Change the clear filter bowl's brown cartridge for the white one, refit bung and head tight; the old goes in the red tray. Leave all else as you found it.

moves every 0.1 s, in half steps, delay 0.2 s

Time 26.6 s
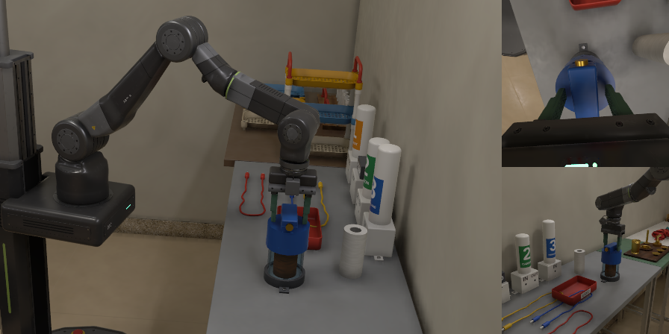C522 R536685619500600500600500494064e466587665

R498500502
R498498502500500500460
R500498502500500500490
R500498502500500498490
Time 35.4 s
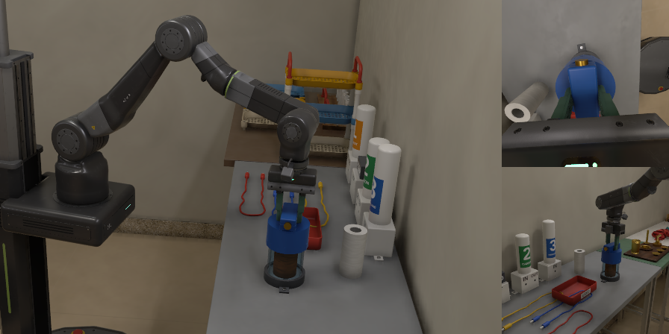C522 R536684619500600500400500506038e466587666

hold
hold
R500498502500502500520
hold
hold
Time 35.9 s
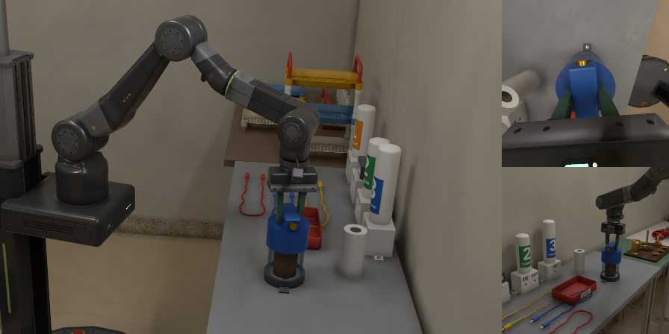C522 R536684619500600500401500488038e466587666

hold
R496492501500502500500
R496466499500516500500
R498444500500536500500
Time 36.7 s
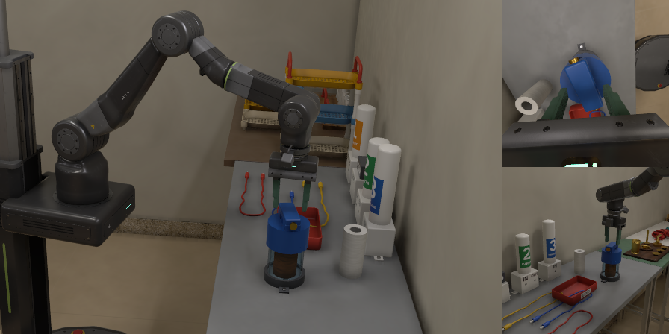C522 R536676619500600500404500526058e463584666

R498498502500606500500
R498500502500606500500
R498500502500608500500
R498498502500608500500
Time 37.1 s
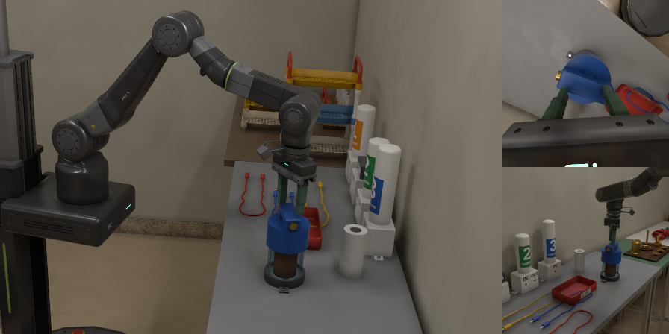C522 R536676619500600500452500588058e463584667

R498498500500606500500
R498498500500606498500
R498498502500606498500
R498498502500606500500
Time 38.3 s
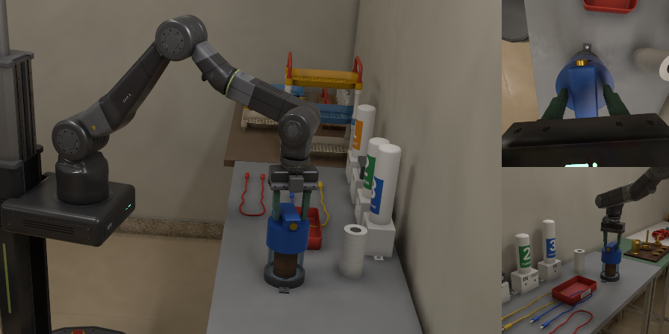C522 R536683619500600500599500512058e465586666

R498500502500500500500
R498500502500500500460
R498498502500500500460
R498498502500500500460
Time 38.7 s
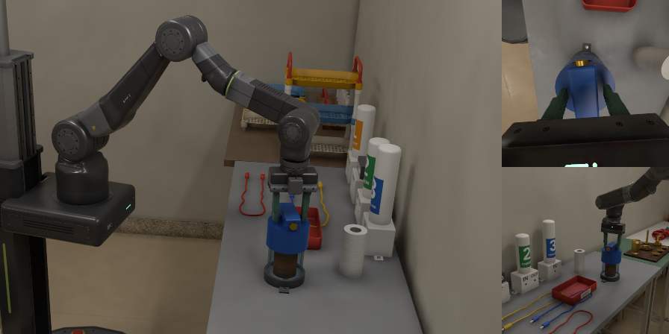C522 R536684619500600500599500511058e466587665

R498498502500500500460
R500498502500500500490
R500498502500500500490
R500498502500492500490
R500498502500456500500
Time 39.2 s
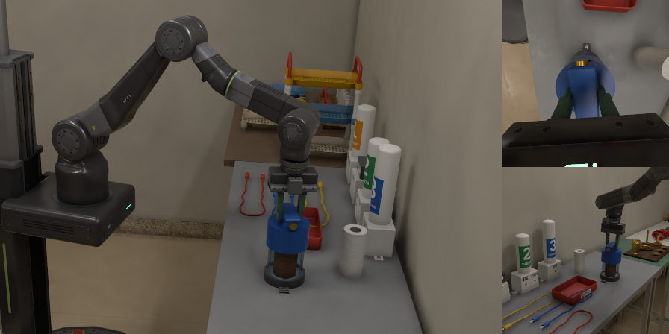C522 R536684619500600500599500511038e466587665

R500498502500418500500
R500498502500400500500
R500498502500396500500
R500498502500396500500
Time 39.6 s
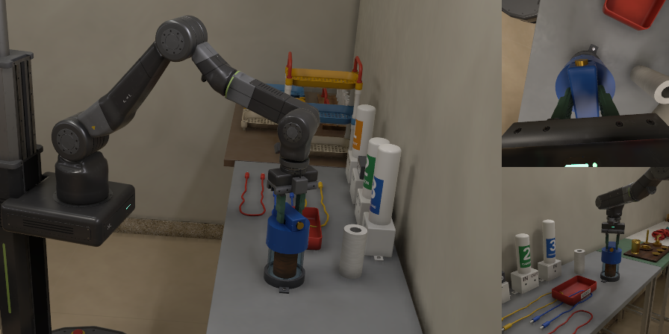C522 R536684619500600500586500550038e466587665

R500498502500396500500
R500498502500396500500
R500498502500396500500
R500498502500396500500
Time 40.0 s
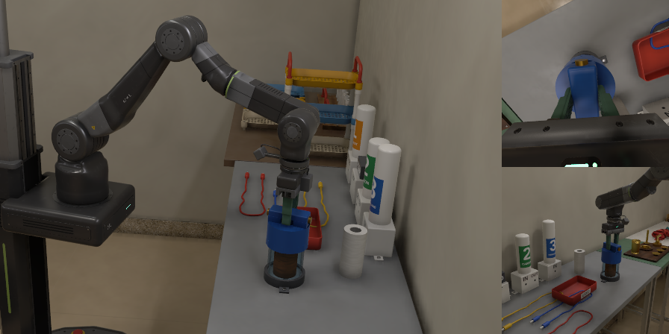C522 R536684619500600500525500597038e466587665

R500498502500396500500
R500498502500396500500
R500498502500396500500
R500498502500396500500
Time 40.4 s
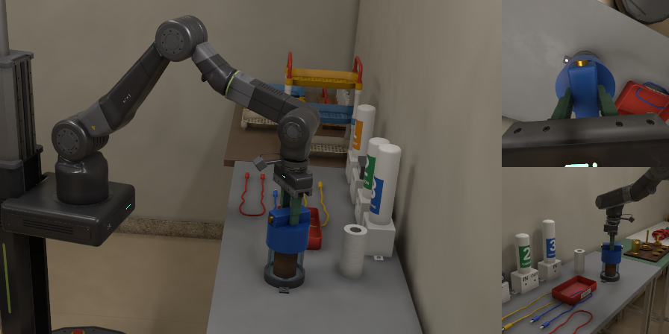C522 R536684619500600500450500586038e466587665

R500498502500396500500
R500498502500396500500
R500498502500402500500
R500498502500440500500
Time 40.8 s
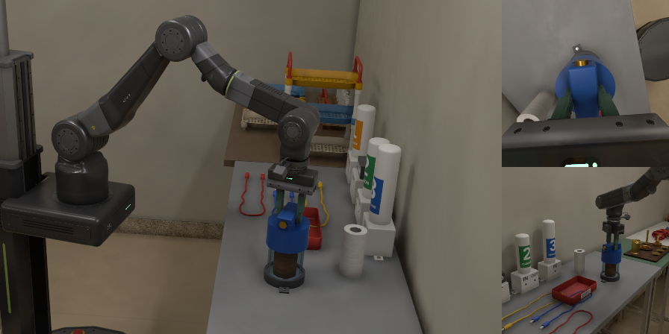C522 R536684619500600500403500525038e466587665

R500498502500478500500
hold
hold
R500498502500500500520
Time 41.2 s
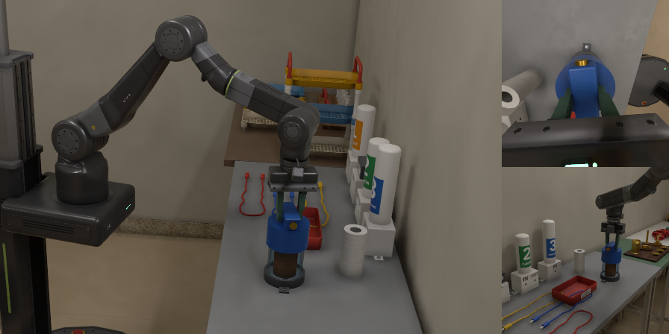C522 R536683619500600500401500489038e466587666

hold
hold
hold
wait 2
R498492500500504500500
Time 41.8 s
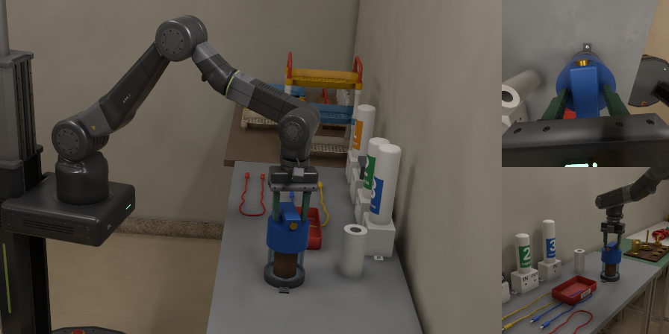C522 R536683619500600500401500489058e466587666

R498466500500516500500
R498444502500534500500
R498458502500566500500
R498486502500594500500
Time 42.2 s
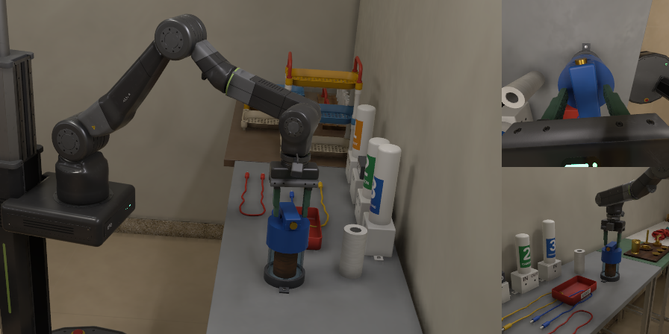C522 R537679618500600500400500497058e465586666

R498500502500604500500
R498498502500606500500
R498498502500606500500
R498498500500606500500
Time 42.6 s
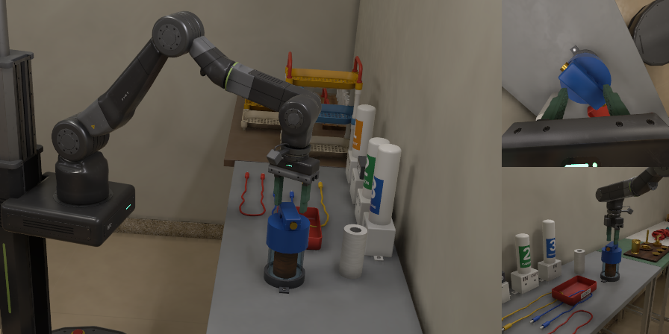C522 R536676619500600500422500562058e463584666

R498498500500606500500
R498498502500606500500
R498498502500606500500
R500498502500606500500
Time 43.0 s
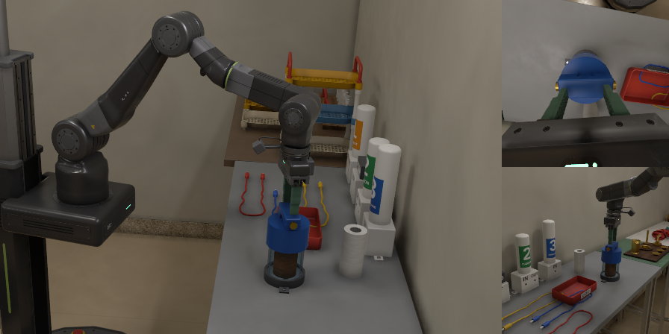C522 R536675618500600500491500600058e463584666

R500500502500608500500
R498500502500608500500
R498498502500606500500
R498502502500600500500
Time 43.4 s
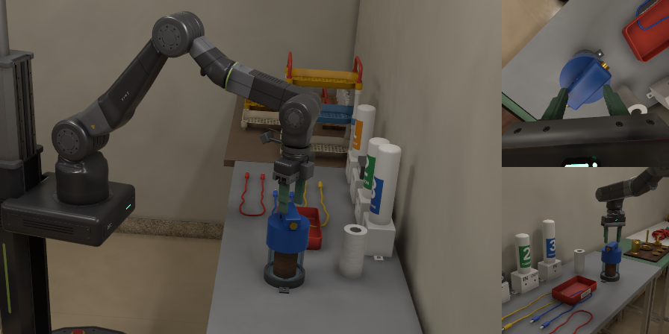C522 R536676619500600500566500575058e464585666

R498522502500576500500
R498542502500550500500
R498538500500526500500
R498520502500510500500
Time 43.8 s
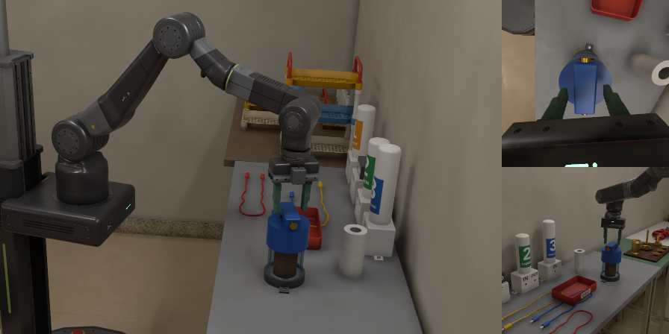C522 R536679619500600500598500519058e464585666

R498506502
hold
hold
R498498502498500500460
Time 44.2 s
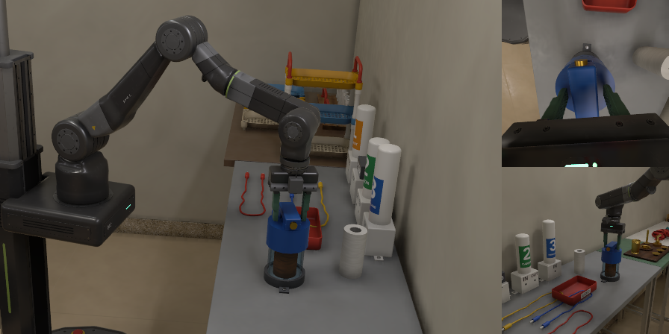C522 R536683619500600500599500511058e466587665

R498498502498500500460
R500498502500500500460
R500498500500500500460
R500498500500500498490
R500498500500500498490
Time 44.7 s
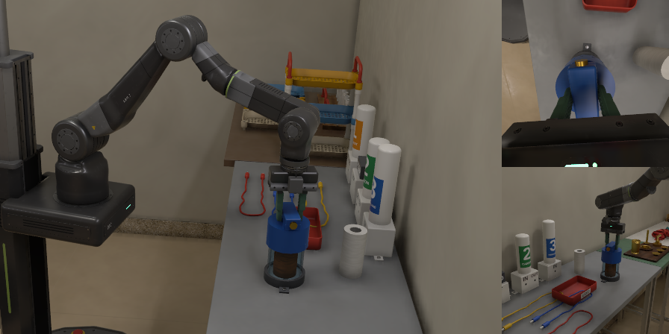C522 R536683619499600500599501511038e466587666

R500498500500492500490
R500498500500458500500
R500498500500422500500
R500498500500404500500
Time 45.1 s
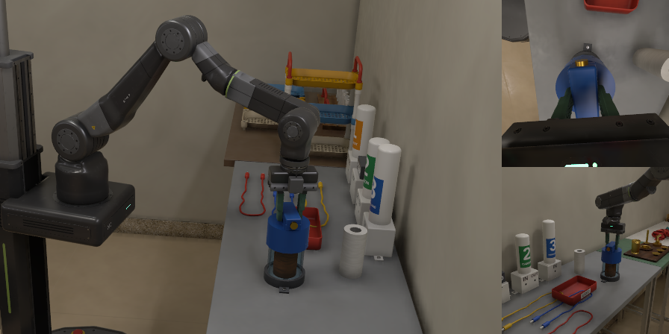C522 R536683619500600500598500517038e466587666

R500498500500400500500
R500498500500400500500
R500498500500400500500
R500498500500400500500
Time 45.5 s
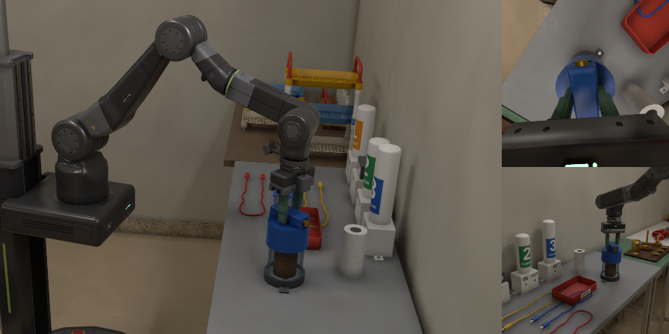C522 R536683619500600500563500577038e466587666

R500498502500400500500
R500498502500400500500
R500498502500400500500
R500498502500402500500
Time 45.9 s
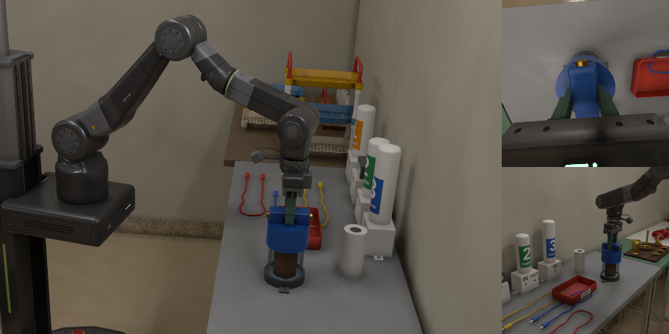C522 R536683619500600500493500600038e465586666

R500498502500402500500
R500498502500400500500
R500498502500400500500
R500498502500400500500
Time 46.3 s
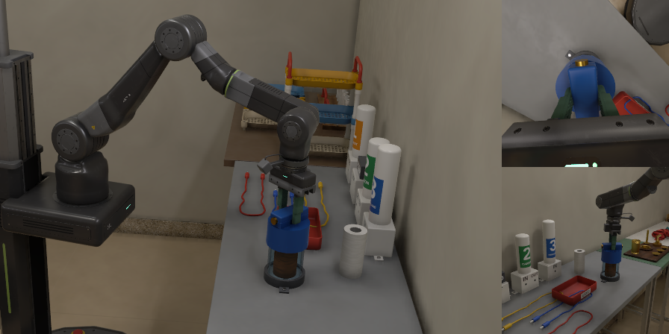C522 R536683618500600500428500569038e465586666

R500498502500404500500
R500494502500426500500
R500490502500454500500
R498490502500478500500
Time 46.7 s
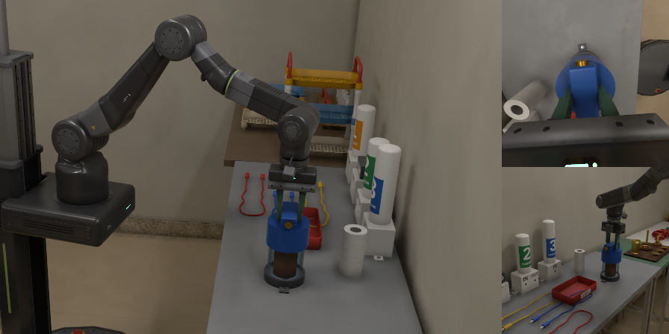C522 R536683618500600500400500504038e465586665

R498494502500492500500
R498496502
hold
R498494502500502500500
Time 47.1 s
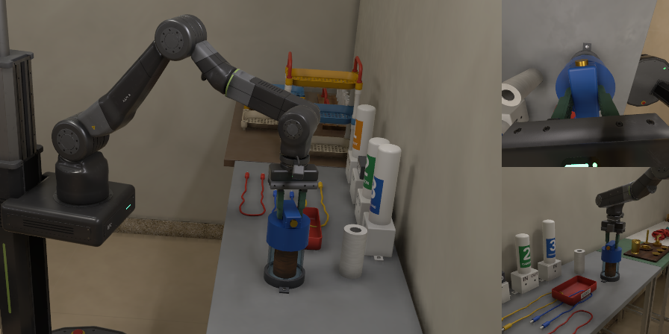C522 R536682619500600500401500488038e465586666

R498482502500508500500
R498466502500516500500
R498448502500524500500
R498432500500532500500
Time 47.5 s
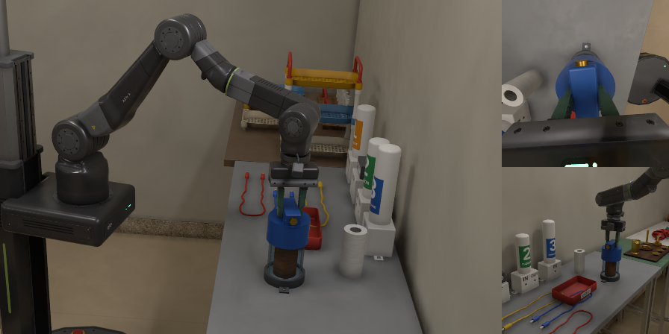C522 R536680619500600500400500493038e465586666

R498424498500536500500
R497428493500538500500
R493442477498536500500
R490462458500534500500
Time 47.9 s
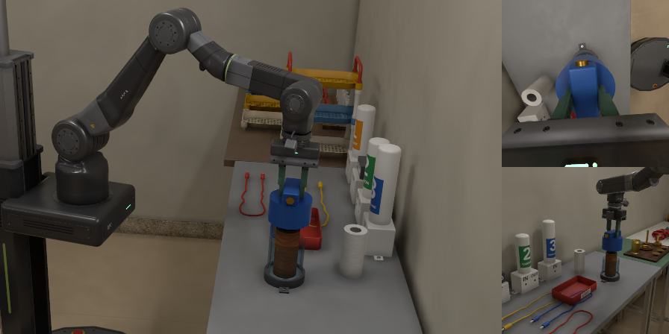C522 R536665618500600500402500517038e461583667

R488492446500534500500
R485518437500536500500
R485534439500536500500
R486542443498536500500
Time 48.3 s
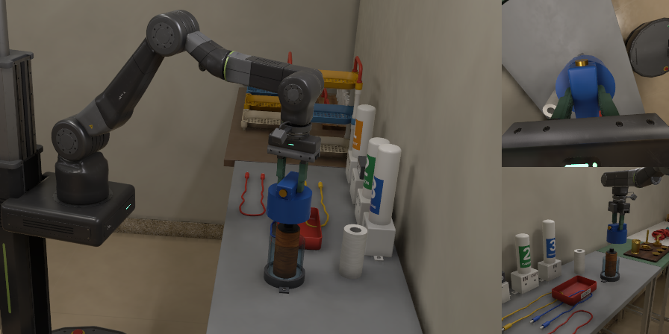C522 R534660608500600500410500543038e461583663

R488546448498538500500
R487550452500538500500
R487552452500538498500
R488554456500536500500
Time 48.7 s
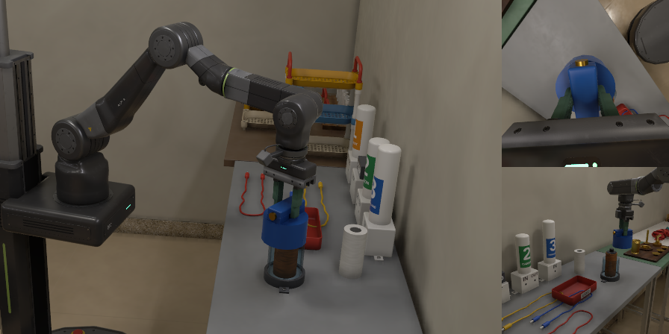C522 R532670595500600500426500567038e463589655

R490556458498536500500
R492560462498538500500
R489560464500538500500
R491562468500538500500
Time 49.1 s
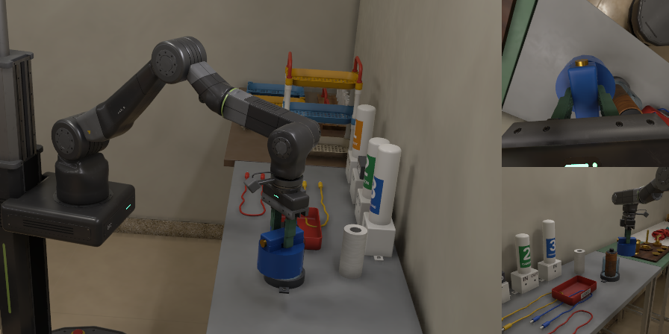C522 R530683585500600500448500585038e466596648

R493564477500536500500
R494562483498534500500
R497550493498528500500
R498538500500520500500
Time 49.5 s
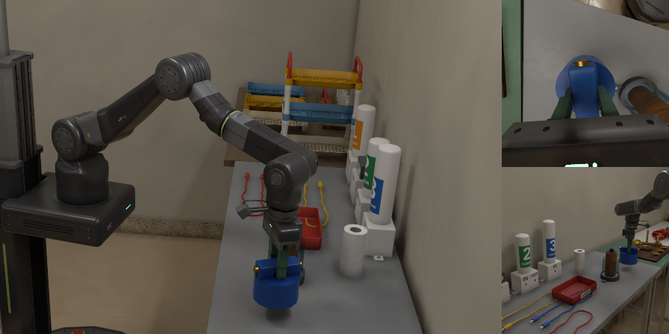C522 R528698578500600500474500597038e469604642

R500528502
R498522502
R497512504
R499504504500500498524
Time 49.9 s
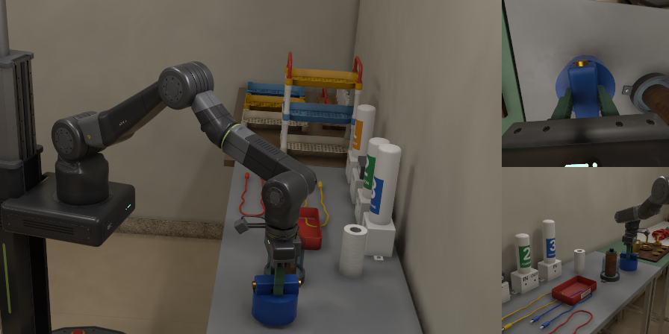C522 R528707577500600500486500599038e471609640

R499500504
R498500502500500500500
hold
hold
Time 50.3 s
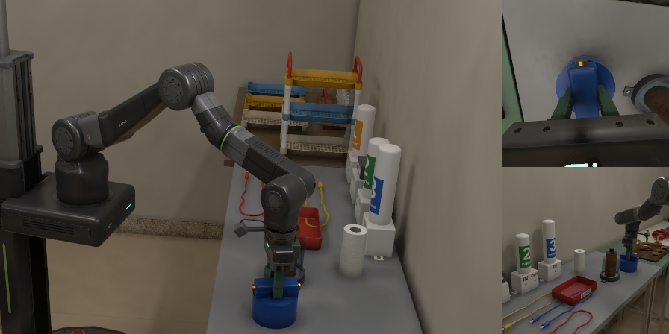C522 R528708577500600500486500599038e471609639

hold
hold
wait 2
R499478504
R499460504
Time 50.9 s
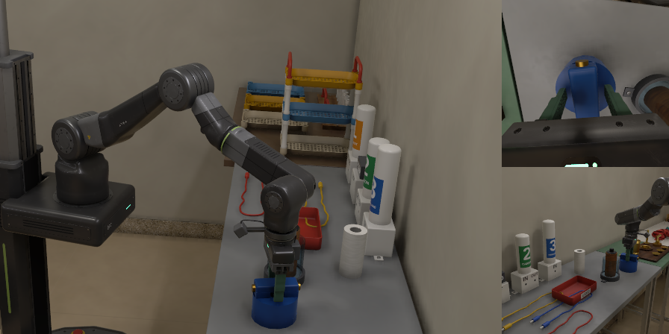C522 R528708577500600500486500599062e471609639

R499456504498502498500
R499460506497504493492
R497456518494506485500
R497452534493508477500
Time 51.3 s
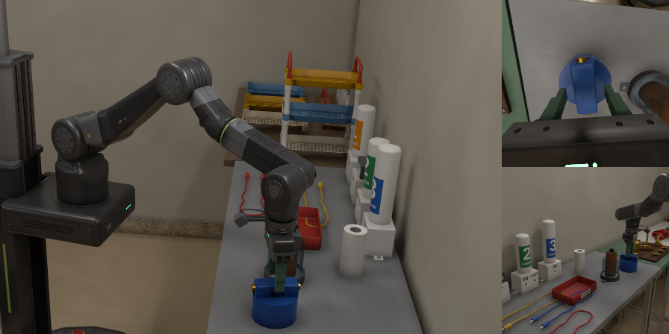C522 R528701578501600500487501599062e470606640

R495448548492508471500
R493450558493510467500
R493454562495512465500
R494458564497510465500
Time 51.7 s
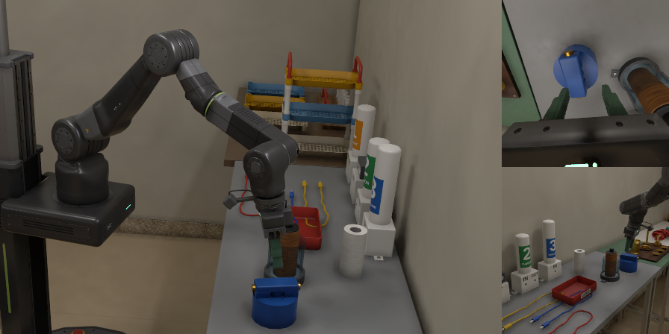C522 R528691585520598494494508600054e461592648

R494460566499510465500
R494460568501510466500
R495462570503508466500
R495466570505506466500
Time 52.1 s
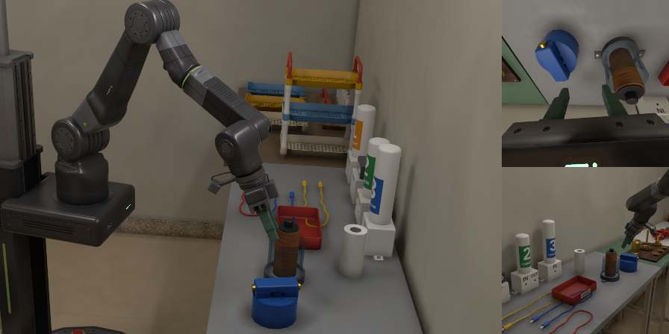C522 R526682599544589489505510599054e449577659

R498470568507506467500
R501476563506506471500
R505486547506502477500
R508496529504500484500
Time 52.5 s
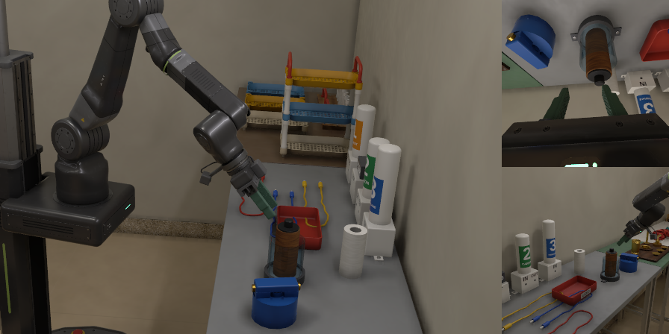C522 R526675614565575489513504599054e438568668

R506500513503500492500
hold
hold
R498498502
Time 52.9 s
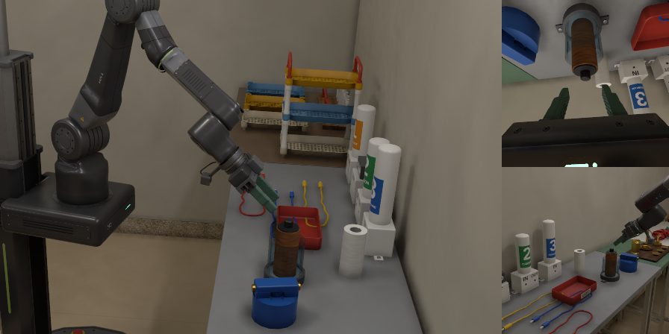C522 R527674620572569490514500599054e436567669

R500500502500500500494
R512512500
R527528496
R539540494
R543542494
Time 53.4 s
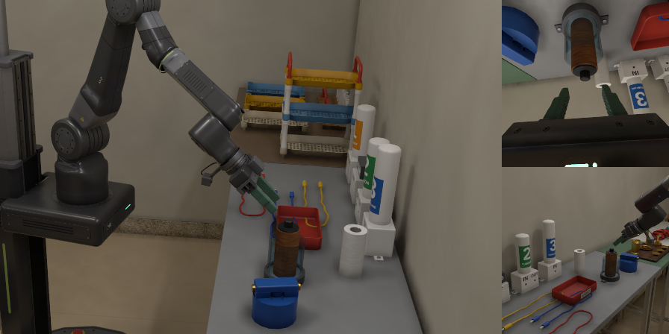C522 R529675620572569490514500599054e437567669

R535532497
R520520499
R508506501
hold
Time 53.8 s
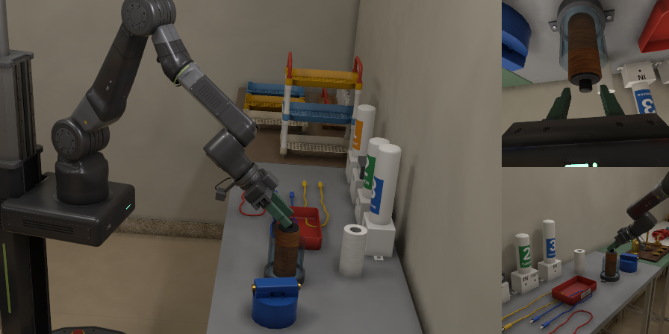C522 R537684618572569490514500599048e447573664

R498498502
R498500502500500500460
R498498502500500500460
R500498502500500500460
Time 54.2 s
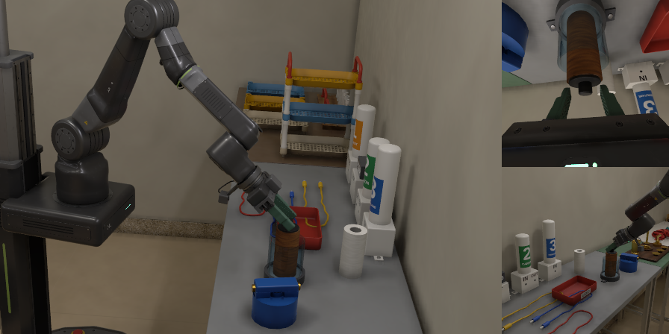C522 R539685618572569490514500599048e448574664

R498498502500500498465
hold
hold
hold
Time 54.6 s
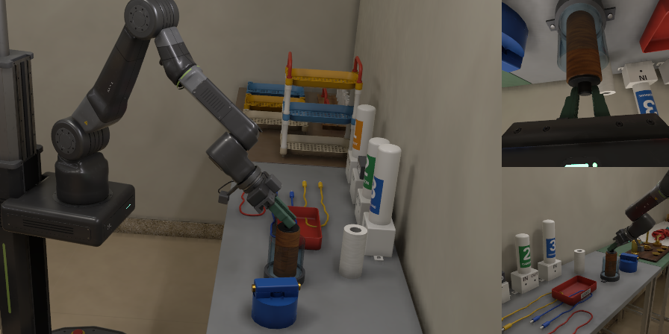C522 R539685618572569490514499599020e448574664

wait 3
R500498502
R500496502
R500494502
R498492500
R498492500
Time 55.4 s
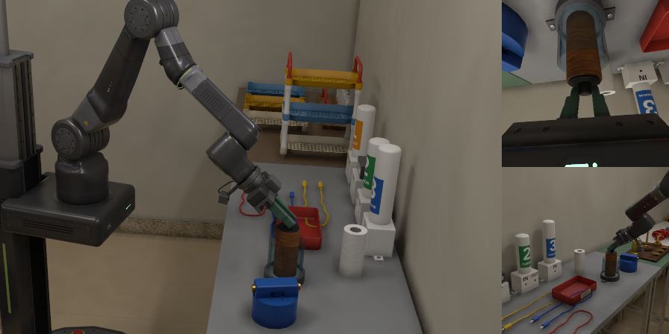C522 R539685618572569491514499599020e448574664

R498492502
R498490502
R498488502
R498486502
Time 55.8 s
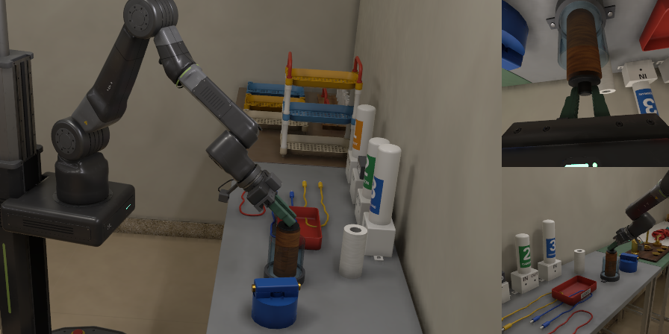C522 R539684618572569491514499599020e447574664

R500484502
R500488502
hold
hold
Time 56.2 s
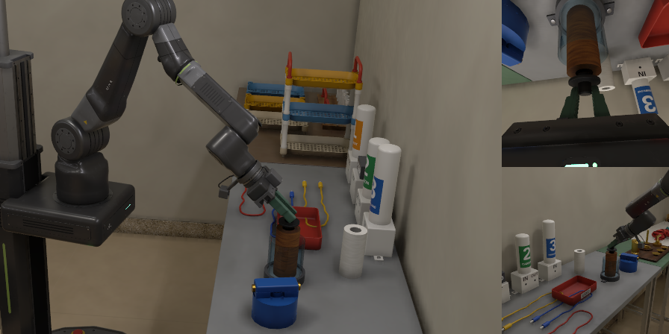C522 R539681618572569491513499599020e446573665

R496478499500502500500
R492458497500504500500
R481458489498504500500
R469474475498506500500
